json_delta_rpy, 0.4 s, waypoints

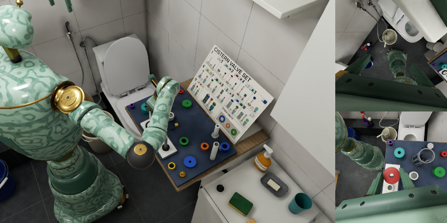R 301 -395 189, 10 45 -89, 98 -19 1, 44. L 477 246 392, 0 0 -100, 0 -100 0, 110. Base. Camera -319 -826 1115, 53 30 -79, 50 -87 1

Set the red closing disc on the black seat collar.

{"right": {"position": {"x": -8.7, "y": 7.9, "z": -2.7}, "rotation": {"roll": 0.4, "pitch": 0.8, "yaw": 1.1}, "grip": 0.37}, "left": {"position": {"x": 0.5, "y": 0.0, "z": -0.4}}, "base": {"forward": 0.0, "left": 0.1, "turn_left": 0.0}}
